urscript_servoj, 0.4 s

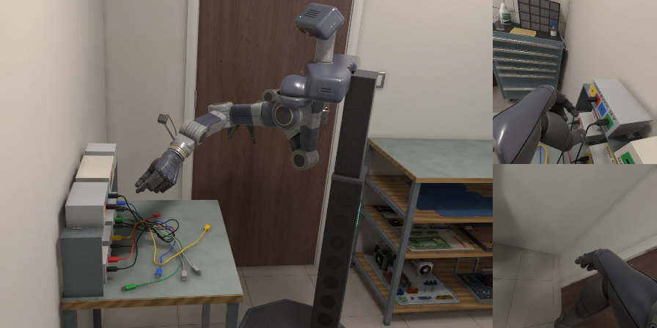R joints 27 5 -3 128 14 -98 -17, 389 -279 134, 0 0 -100, 100 0 0, 96, tips 15 -12 123, 21 106 124, 4 106 125, -13 107 122, -28 104 102. L joints -16 75 91 106 -58 -37 42, 420 593 240, 64 40 -66, 53 -85 0, 13, tips 15 -27 124, 15 -66 125, 6 -44 74, -10 -40 66, -22 -40 57. Torso joints 661. Base. Camera -225 1760 834, 26 -90 -36, -95 -30 8
servoj([0.4696, 0.0887, -0.0593, 2.2377, 0.2521, -1.7137, -0.2929]) # right
rq_move(0) # right
set_thumb([0.015, -0.012, 0.123]) # right
set_index([0.021, 0.106, 0.124]) # right
set_middle([0.004, 0.106, 0.125]) # right
set_ring([-0.013, 0.107, 0.122]) # right
set_little([-0.028, 0.104, 0.102]) # right
servoj([-0.2828, 1.3078, 1.5852, 1.8437, -1.0078, -0.6436, 0.7305]) # left
rq_move(220) # left
set_thumb([0.015, -0.027, 0.124]) # left
set_index([0.015, -0.066, 0.125]) # left
set_middle([0.006, -0.044, 0.074]) # left
set_ring([-0.010, -0.040, 0.066]) # left
set_little([-0.022, -0.040, 0.057]) # left
set_torso([0.661])
set_base([0.000, 0.000, 0.0000])

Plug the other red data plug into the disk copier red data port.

servoj([0.4688, 0.0925, -0.0598, 2.2379, 0.2517, -1.7175, -0.2911]) # right
servoj([-0.2529, 1.4501, 1.5012, 1.8567, -1.4066, -0.8517, 0.7001]) # left
rq_move(219) # left
set_thumb([0.015, -0.026, 0.125]) # left
set_index([0.015, -0.067, 0.125]) # left
set_middle([0.006, -0.044, 0.075]) # left
set_little([-0.022, -0.040, 0.059]) # left
set_torso([0.660])
set_base([0.000, 0.000, -0.0002])
